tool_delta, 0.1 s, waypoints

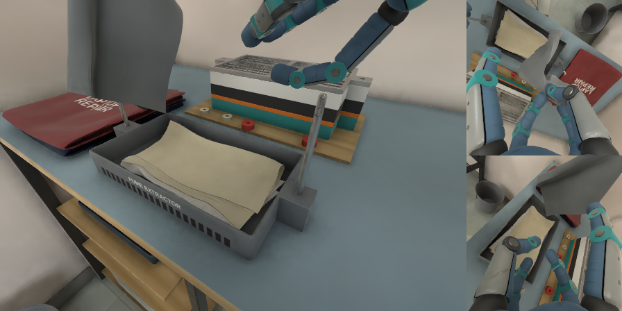R 27 19 198, -68 57 45, 55 0 83, 14, tips 0 -15 123, 75 0 122, 0 12 123, -33 0 123. L -137 -110 316, 1 100 -1, -74 0 -67, 0, tips 0 9 124, 75 0 122, 0 -3 117, -36 0 123. Base. Head 12 36. Camera 239, 0 58 81, 100 0 0

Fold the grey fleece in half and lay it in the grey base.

R500500500500500500501t500500500i500500500m500500500r500500500 L500501500500499501500t500492496i502500500m500510493r501500500 B500500500
